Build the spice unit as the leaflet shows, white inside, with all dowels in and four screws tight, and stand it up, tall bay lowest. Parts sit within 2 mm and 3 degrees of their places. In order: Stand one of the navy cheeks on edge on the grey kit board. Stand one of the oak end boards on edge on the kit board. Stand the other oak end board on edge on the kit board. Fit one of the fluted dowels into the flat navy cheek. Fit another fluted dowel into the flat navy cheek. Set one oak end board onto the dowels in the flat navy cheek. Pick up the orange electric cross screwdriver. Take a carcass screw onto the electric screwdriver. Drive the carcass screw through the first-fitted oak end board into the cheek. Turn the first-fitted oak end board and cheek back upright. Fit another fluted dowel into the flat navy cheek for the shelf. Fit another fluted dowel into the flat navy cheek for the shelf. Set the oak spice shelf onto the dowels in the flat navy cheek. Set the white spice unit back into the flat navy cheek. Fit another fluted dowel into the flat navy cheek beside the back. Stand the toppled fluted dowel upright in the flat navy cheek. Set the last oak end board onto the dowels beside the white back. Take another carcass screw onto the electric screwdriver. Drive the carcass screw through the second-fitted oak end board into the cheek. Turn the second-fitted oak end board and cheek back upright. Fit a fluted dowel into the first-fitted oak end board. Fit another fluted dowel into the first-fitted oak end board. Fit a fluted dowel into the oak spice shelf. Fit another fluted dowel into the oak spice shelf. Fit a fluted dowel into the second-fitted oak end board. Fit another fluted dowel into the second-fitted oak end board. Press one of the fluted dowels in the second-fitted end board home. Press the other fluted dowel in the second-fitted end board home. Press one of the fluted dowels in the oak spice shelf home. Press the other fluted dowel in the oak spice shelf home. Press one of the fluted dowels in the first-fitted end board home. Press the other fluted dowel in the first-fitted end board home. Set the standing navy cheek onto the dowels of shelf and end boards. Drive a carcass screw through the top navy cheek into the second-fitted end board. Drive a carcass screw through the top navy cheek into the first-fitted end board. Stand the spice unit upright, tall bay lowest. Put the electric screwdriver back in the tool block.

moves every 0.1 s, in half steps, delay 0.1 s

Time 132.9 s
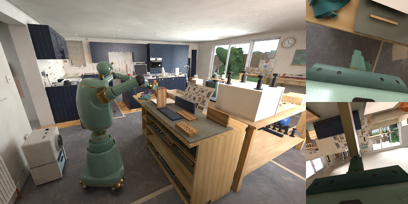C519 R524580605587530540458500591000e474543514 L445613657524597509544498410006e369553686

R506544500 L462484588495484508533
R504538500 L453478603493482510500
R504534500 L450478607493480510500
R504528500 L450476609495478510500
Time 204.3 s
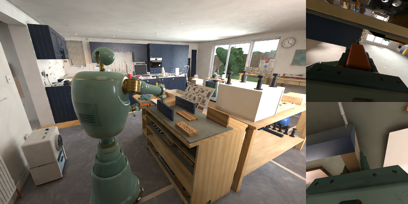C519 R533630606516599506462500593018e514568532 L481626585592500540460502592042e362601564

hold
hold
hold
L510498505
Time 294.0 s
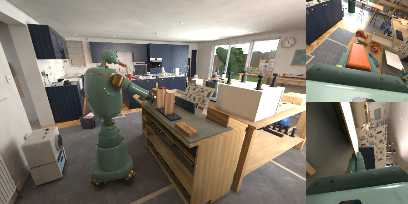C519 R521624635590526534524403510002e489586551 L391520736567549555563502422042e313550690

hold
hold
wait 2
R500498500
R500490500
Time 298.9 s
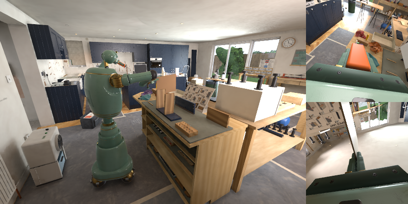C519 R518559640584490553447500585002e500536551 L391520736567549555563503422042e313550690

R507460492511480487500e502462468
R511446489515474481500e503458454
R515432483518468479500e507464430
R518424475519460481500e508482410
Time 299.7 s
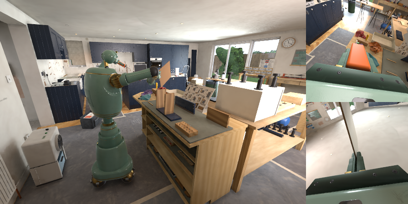C519 R522536634549464579415498552002e502527522 L391519736567549555562502422042e313550690

R510454445502454494500
R510466445498458498500
R512472447492460497500
R510480447488460499500
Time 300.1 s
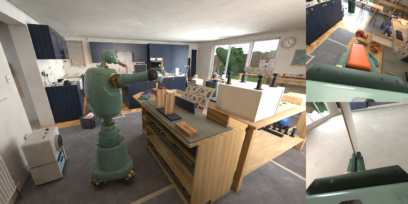C519 R524524622512462592401501513002e499531503 L391519736567549555563503422042e312550690

R508484440484458499500
R506488438484456497500e494484496
R506496438482454495500e503496510
R506504438480454493500e510506523
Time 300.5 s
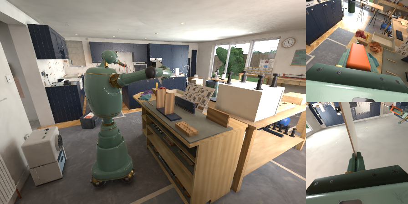C519 R526520609479475595402502479002e496526499 L391519736567549555563502422042e312550690

R506510440480458493500e514508531
R506512446484464493500e515508537
R503508456490470493500
R502506470494480496500
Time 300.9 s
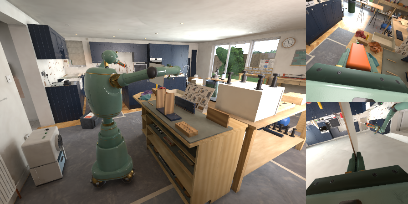C519 R527522597448493585414500448002e498526505 L391519736567549555563503422042e312550690

R501504484498490498500
hold
R498500498502498500500
R498500498502498502500
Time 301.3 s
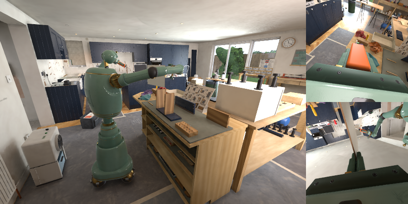C519 R528523592440497580420500440002e500526509 L391520736567549555563503422042e312550690

hold
hold
B501499499
R498502498502500502500 B504495495
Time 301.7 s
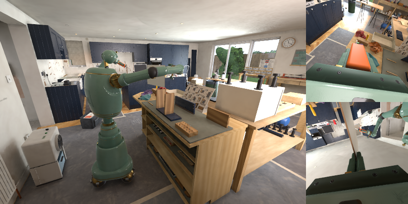C519 R528523592439497580420500439002e500527510 L391520736567549555563503422042e312550690

R500502498 B509490491
B513486486
B517481481
B520477478
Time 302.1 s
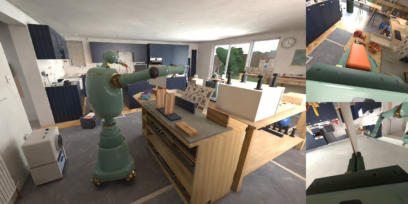C519 R533523588442497581419499442002e504527506 L400519735569549554560502420042e321550691

B522474475
B525471472
B526470471
B526470471
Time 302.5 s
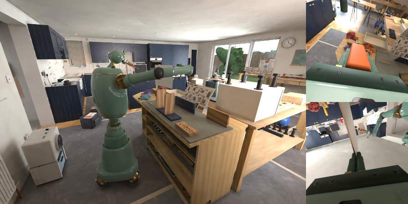C519 R549523573448497585415499448002e513527494 L427519730572549548554502416042e345550692

B526470471
B525471473
B523474475
B519478478
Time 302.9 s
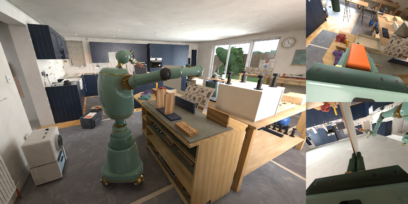C519 R566523555455497589410499455002e523527479 L459520722576549542547502412042e373550691

B516481482
B513485486
B509490491
B504496496
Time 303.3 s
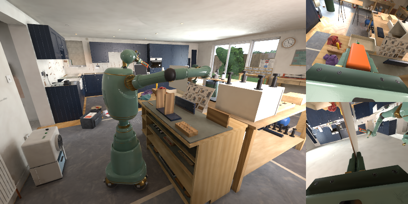C519 R576523542461497592408499461002e529527469 L479519715578549538542503409042e391550689

hold
hold
hold
hold
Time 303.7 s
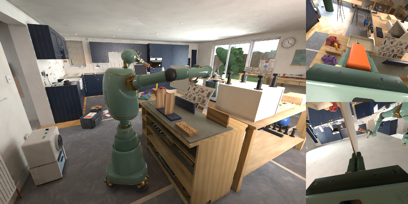C519 R577523541461497592408499461002e530527468 L481520714579549537541502409042e393550689

hold
hold
hold
hold
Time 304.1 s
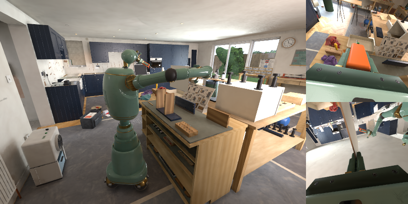C519 R578523541461497592408499461002e530527468 L481520714579549537541503409042e393550689

hold
R498516498 L498500498
R494534498
R492560497
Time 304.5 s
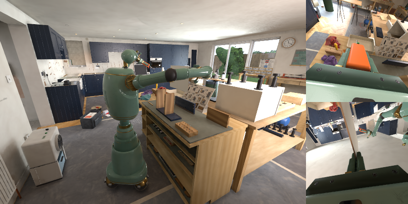C519 R577524541461497592408499461002e530527467 L481519714579549537541503409042e393550689

R492584495
R490596495
R488602497
R488602497
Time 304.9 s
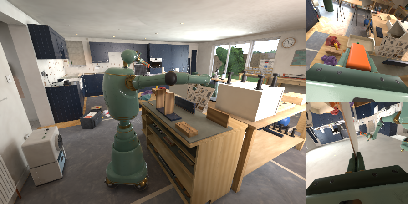C519 R576540540462497592408499461002e530533465 L481519714579549537541503409042e393550689

R490600497502500502500
R490602495
R488602495
R486592497
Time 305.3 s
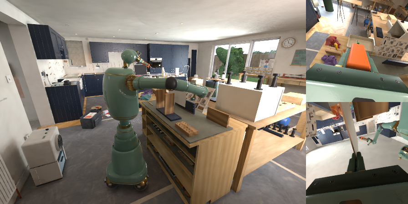C519 R574562540462496592408499462002e531542464 L481519714579549537541502409042e393550689

R482580501
R478558502500500500500
R476538502
R480522503498500500500
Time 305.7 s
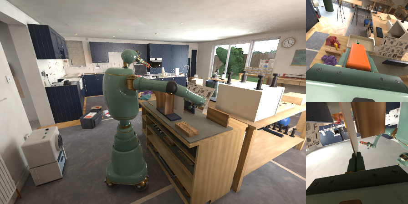C519 R570579540462497592408499462002e531548466 L481519714579549537541503409042e393550689

R484512503
hold
hold
hold
